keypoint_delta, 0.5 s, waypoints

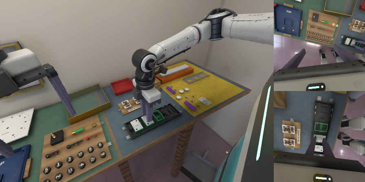R 8 425 357, 0 100 0, 44 0 -90, 28. L -243 231 177, 0 100 0, 67 0 75, 128. Base. Camera 474, -5 62 78, 100 9 0

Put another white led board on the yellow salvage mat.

R500513500512500475487500525 L500500500
